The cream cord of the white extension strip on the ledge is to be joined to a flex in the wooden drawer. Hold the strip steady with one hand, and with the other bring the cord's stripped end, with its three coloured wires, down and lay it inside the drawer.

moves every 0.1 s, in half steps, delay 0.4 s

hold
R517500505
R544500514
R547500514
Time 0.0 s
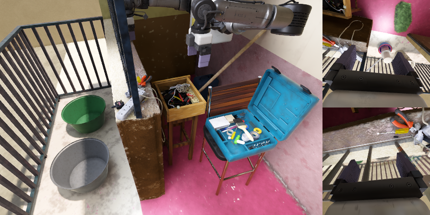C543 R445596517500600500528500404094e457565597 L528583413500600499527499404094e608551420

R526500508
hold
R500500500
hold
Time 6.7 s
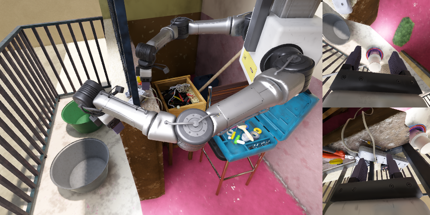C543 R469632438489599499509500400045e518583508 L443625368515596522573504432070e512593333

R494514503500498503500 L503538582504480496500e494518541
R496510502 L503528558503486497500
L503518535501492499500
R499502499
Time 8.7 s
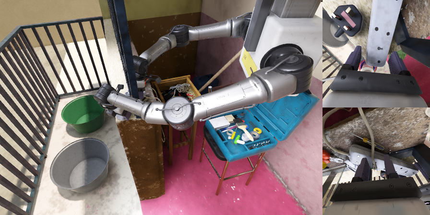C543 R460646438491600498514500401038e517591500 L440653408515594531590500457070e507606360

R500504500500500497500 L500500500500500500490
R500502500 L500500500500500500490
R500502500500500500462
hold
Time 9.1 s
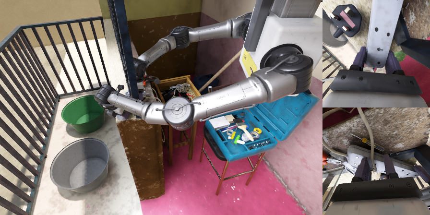C543 R459648438495600499514500401038e517592498 L440654409515594531590500457049e508607361

hold
hold
hold
hold
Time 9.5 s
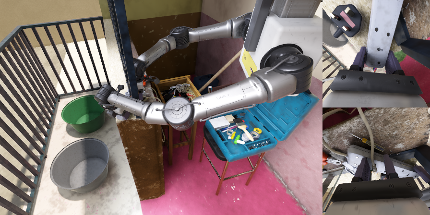C543 R459648438496600499514500401038e517592497 L440654409515594531590500457049e508607360

hold
hold
hold
hold
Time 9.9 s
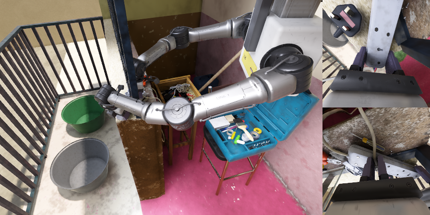C543 R459648438496600499514500401012e517592497 L440654409514594531590500457049e508607360

hold
R507490501497500506500
R516478504498500511500
R527464515499510516500
R539458523499520516500
R547456535499530516500
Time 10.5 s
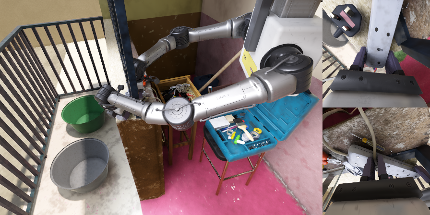C543 R459649438496600499514500401011e517592497 L440654409514594531590501457049e508607360

R548462545501534514500
R543476556500538508500
R536490564500540503500
R529500568500540500500
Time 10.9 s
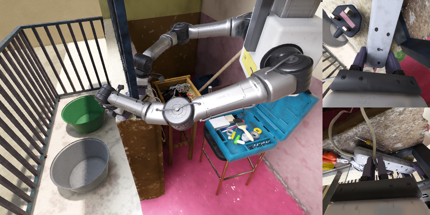C543 R464642440486599499508500400011e518589507 L440654409514594531590500457049e508607360

R527506568500540500500
R524508568501540499500
R522510570501542499500
R520510570500540500500
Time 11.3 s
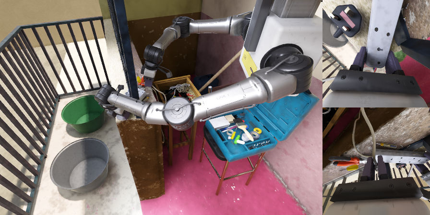C543 R472637449479598503486499401011e522586521 L440654409514594531590500457049e508607360

R517512570500540500500
R512512569499540499500
R509514566499540499500
R508516565499540499500
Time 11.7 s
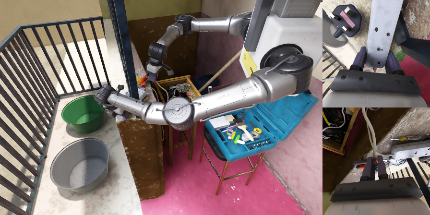C543 R478638465481598509455500411011e527586532 L440654409514594531590500457049e508607360

R505516562499540499500
R504516561499540499500
R501518561497540500500
R499520559497540500500
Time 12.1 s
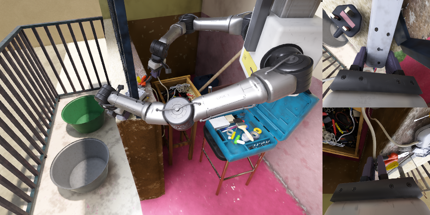C543 R481641479485598513431499427011e532588541 L440654409514594531590500457049e508607360

R498520561497540500500
R496520560499540499500
R498520561499540499500
R499520559499540499500
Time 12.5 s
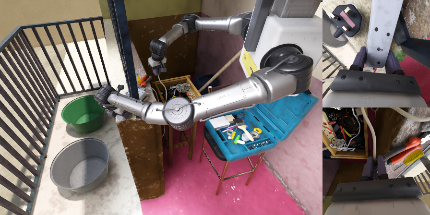C543 R482644492490598516414499449011e538590548 L440654409514594531590500457049e508607360

R499520559497540500500
R499520559497540500500
R499522559497540500500
R502524557499540499500
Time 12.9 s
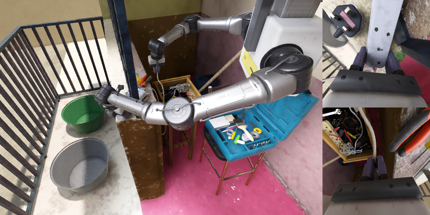C543 R481649504495598517403499476011e542592553 L440654409514594531590500457049e508607360

R508530554499540499500
R515534549499538501500
R523540546497538503500
R534550540493536504500
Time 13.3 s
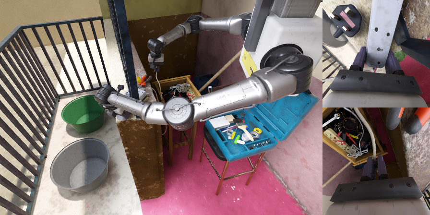C543 R481653516500599515400499504011e547594557 L440654409514594531590500457049e508607360

R542560534489534509500
R553568522488534510500
R560570509486536512500
R564570502486536512500
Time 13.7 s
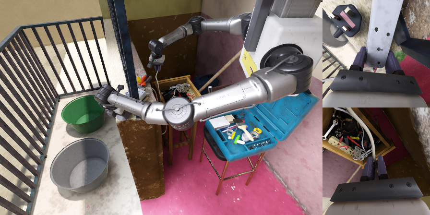C543 R484660527503599513405499532011e552597560 L440654409514594531590500457049e508607360

R565570498486536512500
R565570498486536512500
R564570496486536512500
R564570499486536512500
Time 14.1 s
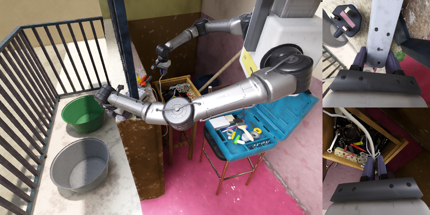C543 R494673532499600505416497554011e563602566 L440654409514594531590500457049e508607360

R562568498486534512500
R558566497485530513500
R552564494485524516500
R545560490484514523500e540516504
